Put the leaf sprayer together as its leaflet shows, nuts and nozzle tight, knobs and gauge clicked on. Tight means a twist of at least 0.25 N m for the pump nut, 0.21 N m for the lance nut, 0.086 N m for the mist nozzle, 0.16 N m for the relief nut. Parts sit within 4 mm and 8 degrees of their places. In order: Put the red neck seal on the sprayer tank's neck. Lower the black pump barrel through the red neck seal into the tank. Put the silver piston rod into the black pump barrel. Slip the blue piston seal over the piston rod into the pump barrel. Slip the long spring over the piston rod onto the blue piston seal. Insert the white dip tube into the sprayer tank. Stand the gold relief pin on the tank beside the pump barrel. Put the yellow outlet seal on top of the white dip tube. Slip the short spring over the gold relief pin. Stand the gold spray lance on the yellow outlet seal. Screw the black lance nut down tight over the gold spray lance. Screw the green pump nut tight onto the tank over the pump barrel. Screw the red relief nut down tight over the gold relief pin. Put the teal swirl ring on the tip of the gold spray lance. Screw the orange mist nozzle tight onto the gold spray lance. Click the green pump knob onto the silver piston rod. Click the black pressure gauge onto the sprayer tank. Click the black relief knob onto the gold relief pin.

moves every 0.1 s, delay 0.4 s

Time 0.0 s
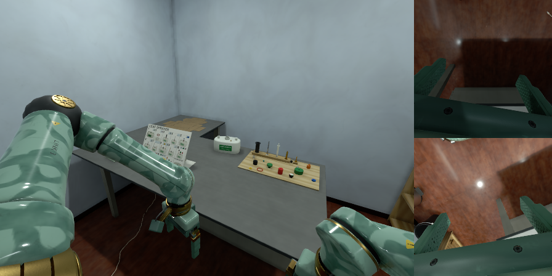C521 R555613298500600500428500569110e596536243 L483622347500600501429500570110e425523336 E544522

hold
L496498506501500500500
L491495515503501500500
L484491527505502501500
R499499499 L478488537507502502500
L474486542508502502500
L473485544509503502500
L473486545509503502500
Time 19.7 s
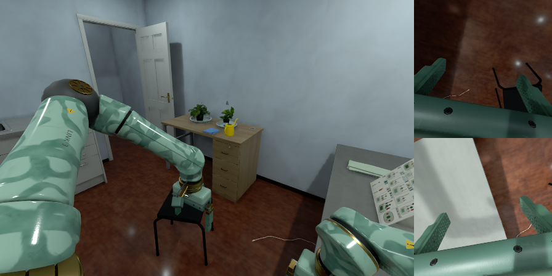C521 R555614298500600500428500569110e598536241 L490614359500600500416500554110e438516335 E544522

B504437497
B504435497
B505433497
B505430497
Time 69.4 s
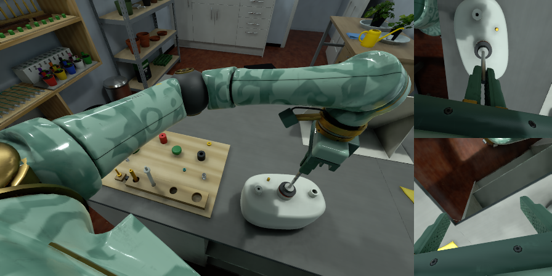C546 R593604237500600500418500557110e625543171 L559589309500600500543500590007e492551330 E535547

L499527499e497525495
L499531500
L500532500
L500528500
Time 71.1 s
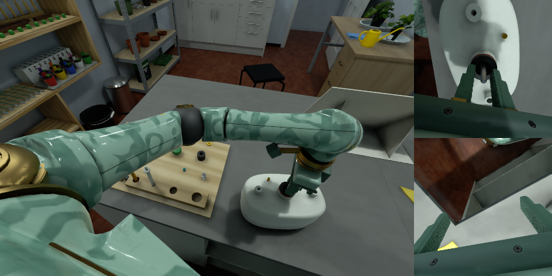C546 R593604237499600500418500557110e625543171 L558613309499600500543500590037e490570326 E535547

L500474500
L494471502
L485472508
L473483515
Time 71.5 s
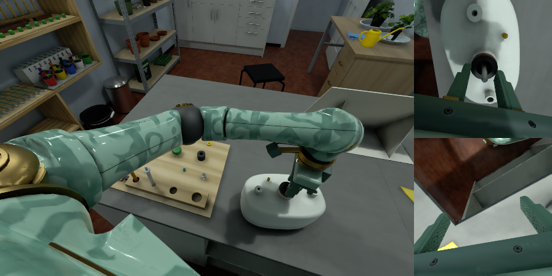C546 R593604237499600500418500557110e625543171 L558610309500600500543500590037e490567326 E535547

L461498521e462502518
L454508525e452510516
L452511526e449512512
L452511526e449511508
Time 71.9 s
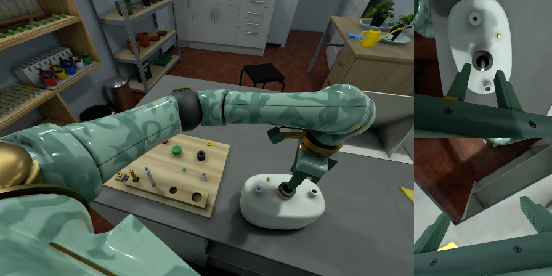C546 R593604237499600500418500557110e624543172 L554599311500600500543500590037e485559332 E535547

L452512526e448510505
L453512526e449508501
L453512526e449507497
L452511525e450506494
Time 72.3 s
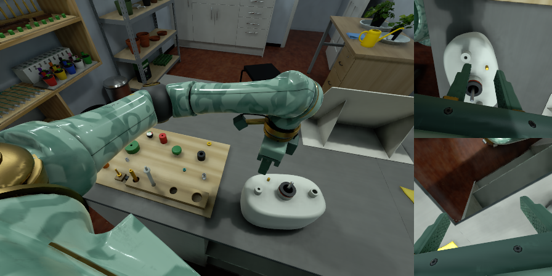C546 R593604237499600500418500557110e625543171 L535602322501600500543499590037e463564338 E535547

L453511525
L453512526
L453511526
L452511525
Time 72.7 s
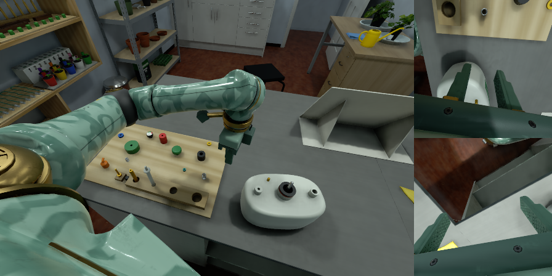C546 R593604237499600500418500557110e625543171 L514607333500600500543500590037e441568337 E535547

L453511525500500500500
L453512526e464493483
L453511526e468491483
L453511525
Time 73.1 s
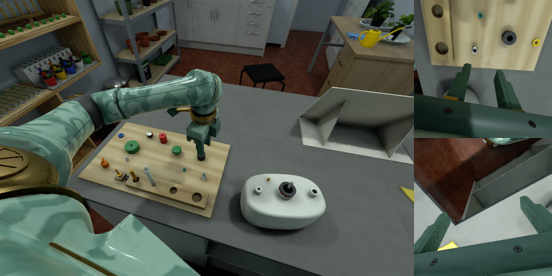C546 R593604237499600500418500557110e625543171 L494611344500600500543500590037e421567331 E535547

L454511525500500500500
L454511525
L453511525
L453511525500500501500
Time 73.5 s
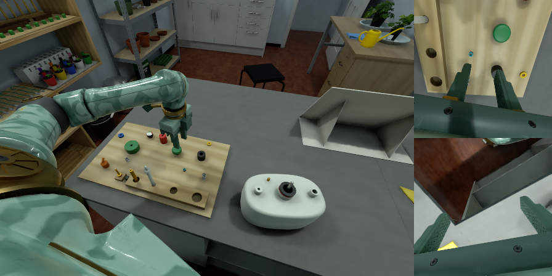C546 R593604237499600500418500557110e625543171 L473617356500600500543500590037e406562324 E535547

L453511525
L454511525500500500500
L453511526
L454511526
